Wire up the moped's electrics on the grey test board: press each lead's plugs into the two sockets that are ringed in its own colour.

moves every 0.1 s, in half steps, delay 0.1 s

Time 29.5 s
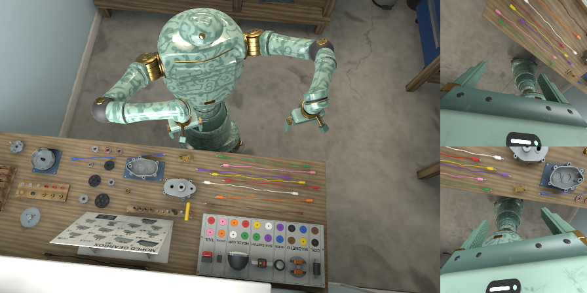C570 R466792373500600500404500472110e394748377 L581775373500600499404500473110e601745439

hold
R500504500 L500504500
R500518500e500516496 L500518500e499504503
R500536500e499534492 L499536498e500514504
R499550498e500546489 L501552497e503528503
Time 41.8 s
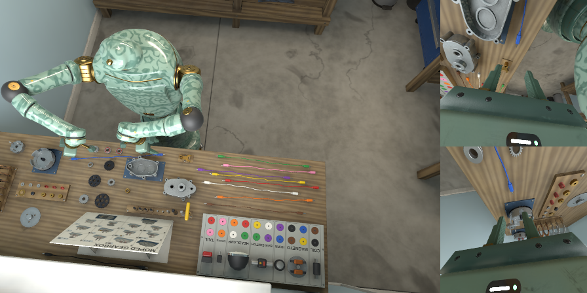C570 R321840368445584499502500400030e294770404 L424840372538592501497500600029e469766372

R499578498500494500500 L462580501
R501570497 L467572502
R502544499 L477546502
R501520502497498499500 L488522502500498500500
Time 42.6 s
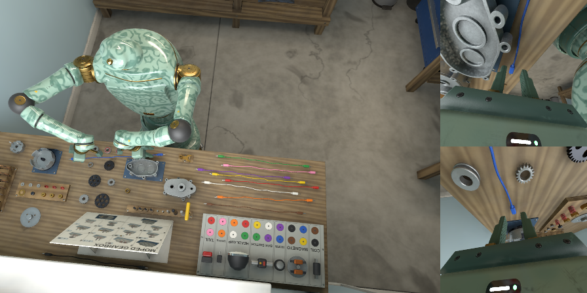C570 R322857367446584497506500400030e294780400 L415858372538593502495500600030e461777368

hold
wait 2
R501496502
hold
hold
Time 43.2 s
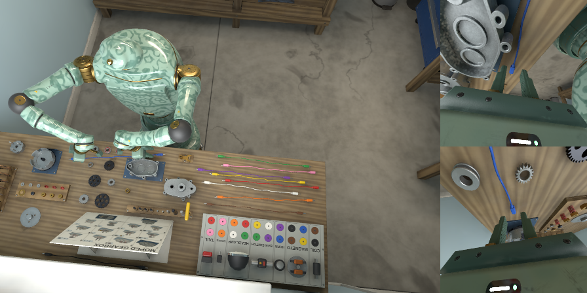C570 R322857367446584496506500400030e294779400 L415858372538593502495500600030e461777368

hold
R483512500500500517496 L522512502498508490497
R468522501498500530500 L542524504499514481500e490516497
R468526501498500530500e529518470 L542530504501512480500
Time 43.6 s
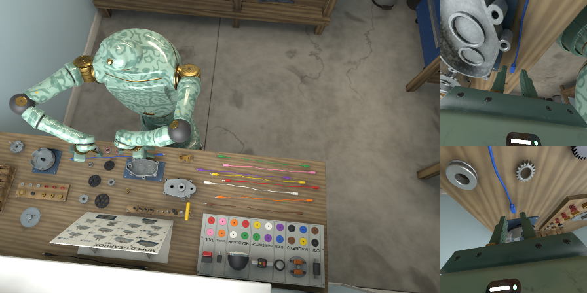C570 R318859367437578496506500400026e297780397 L420860372544590500500500600027e460778368

R477522502499500522500e513524483 L531526503501508485500
R485520501500500511500e503530490 L518522502
R492518501500500504500e495528498 L509516501499502496500
R496520501 L507520502
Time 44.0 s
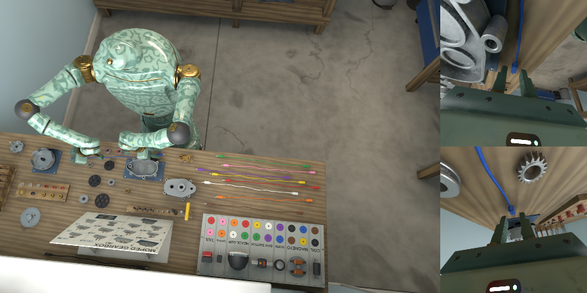C570 R315864367430571496506500400026e298786395 L424865372550587499503500600027e459782367

R497516499 L504516500
R499512503 L503510501
L501508502
hold
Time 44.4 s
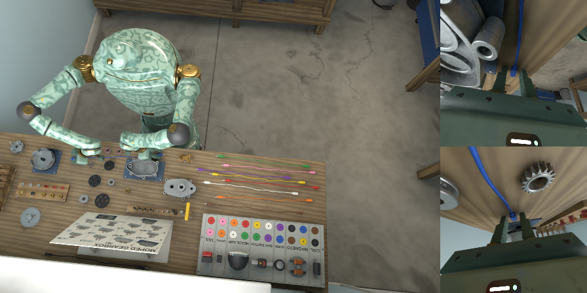C570 R314866367430571496506500400026e298788395 L425866372550586498503501600027e459783367

hold
R500504500
R500508500
hold
R500506500500500500500
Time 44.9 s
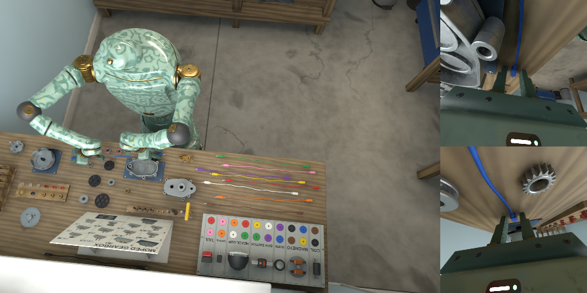C570 R315866367429571496506500400026e298788394 L425866372551586498503501600027e459783367

hold
hold
R500504500 L501506502
R500502500499500498474 L501504502503500501473
hold
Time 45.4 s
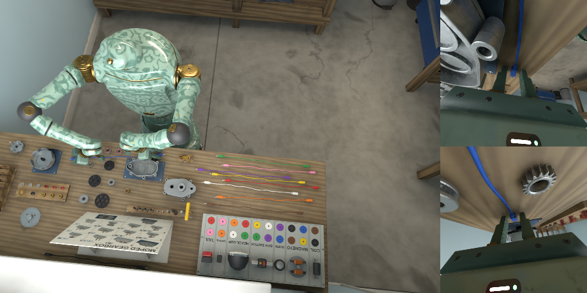C570 R315866367429570496506500400026e298788394 L425866372551586498503501600027e459783367

hold
hold
hold
hold
R510480498492508490500 L505484502493492511500
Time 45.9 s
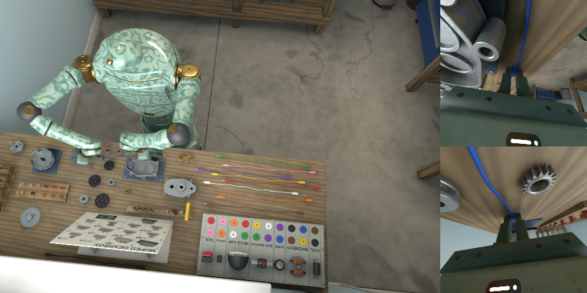C570 R315866367429570496506500400011e298788394 L424866372550586498504501600011e459783367

R522460496484516480500 L511462500487484522500
R530444495478522476500 L512446498484482527500
R531446497478522476500 L511446496484482525500
R531448493480522475500 L510448492483482523500
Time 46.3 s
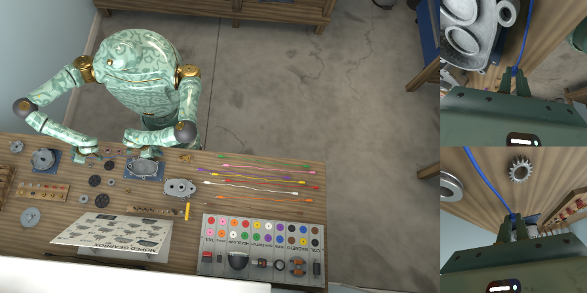C570 R318860367437578495496491401011e295783397 L426860372540592495495508600011e468777368

R533452492480522475500 L511452490483480523500
R537456491481522477500 L515456488484480525500
R543460489481522477500 L517460487484482525500
R546464487480522475500 L517464483483482523500
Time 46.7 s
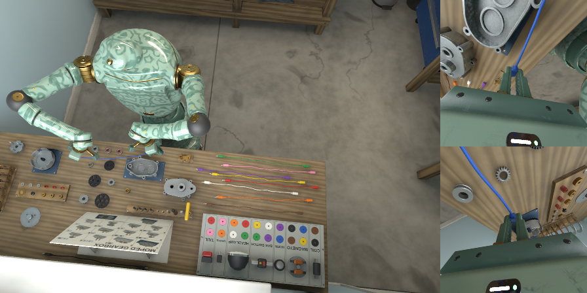C570 R326849365452587492475478406011e293775402 L429849369522597486477519595011e486769373

R548468487478520476500 L518466479483482523500
R552472485478520476500 L519470476481480524500
R555472482479522478500 L520474478482480526500
R559474480481522477500 L521476475484482525500
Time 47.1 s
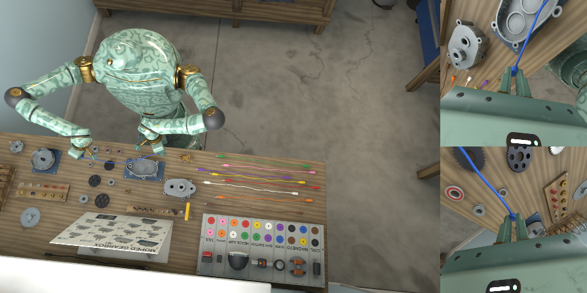C570 R337842362466593485456470415011e294772403 L433842365507597476460525588011e500768379

R561478480480520475500 L522478473483482523500
R561480480480520475500 L523480470481482524500
R561480480478520476500 L521480471481482524500
R563480479478522476500 L523482470484482525500
